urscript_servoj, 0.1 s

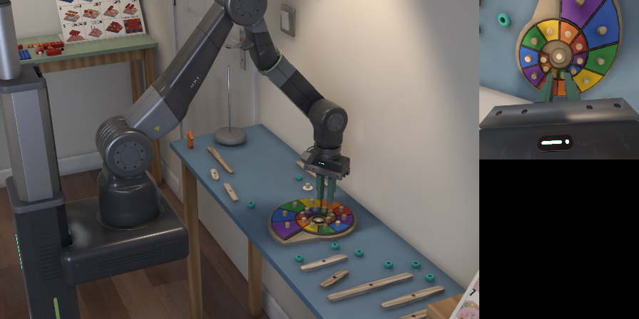R joints 2 50 88 0 42 -31, 561 -85 72, 0 0 -100, -49 87 0, 19. Torso joints 481. Base. Camera -278 -1510 981, 35 83 -44, 92 -39 -2
servoj([0.0369, 0.8727, 1.5306, -0.0079, 0.7410, -0.5421])
rq_move(211)
set_torso([0.481])
set_base([0.000, 0.000, 0.0000])

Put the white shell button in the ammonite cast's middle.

servoj([-0.0654, 0.8732, 1.5057, 0.0057, 0.7641, -0.4411])
rq_move(195)
set_base([0.000, 0.000, -0.0003])
